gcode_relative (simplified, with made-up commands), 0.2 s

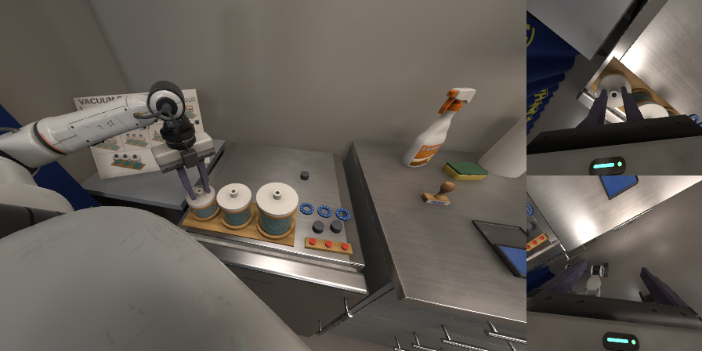R 400 -300 245, 0 0 -100, -11 -99 0, 128. L 282 423 99, 0 0 -100, 97 -23 0, 33. Base. Head 40 42. Camera 134 54 479, 57 48 -67, 64 -76 0

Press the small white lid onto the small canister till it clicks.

T2 G91 G1 X0.8 Y-2.1 Z18.8 A0.0 B0.0 C0.0 S32.9
